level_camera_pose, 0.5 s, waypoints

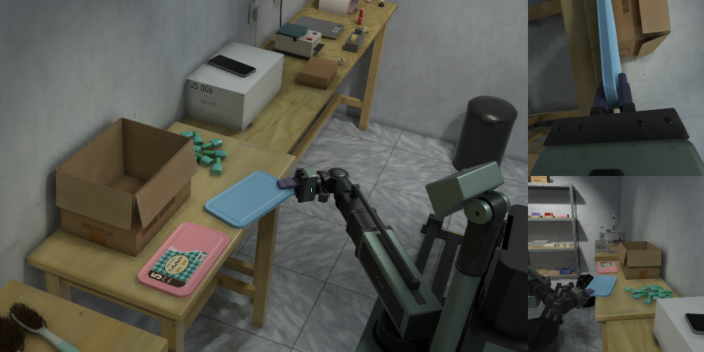R 155 1231 1732, -95 0 -32, 0 -100 0, 11. Camera 1238, 5 57 82, 100 -8 0
R539808683405500468500400500011

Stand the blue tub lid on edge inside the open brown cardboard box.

R539778683405500468500400500000
